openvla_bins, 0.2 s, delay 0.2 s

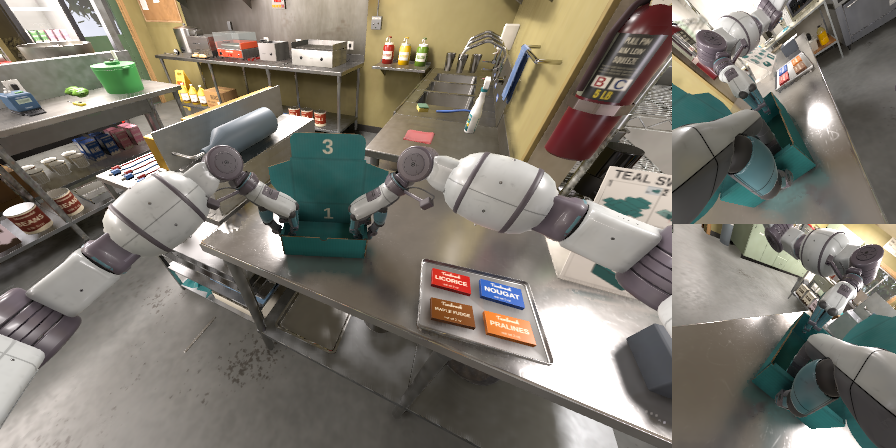R 88 31 713, 4 68 73, -100 5 0, 0, tips 22 50 153, 24 75 154, 9 56 77. L -147 26 715, 5 68 73, -100 -1 8, 0, tips 22 -46 152, 24 -70 154, 9 -56 78. Base. Head 0 42. Camera 549, 0 -74 -67

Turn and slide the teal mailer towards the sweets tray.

141 143 111 128 139 138 0 128 128 128 128 128 128 128 128 128 142 133 122 128 139 138 0 128 128 128 128 128 128 128 128 128 128 128 128 128 128
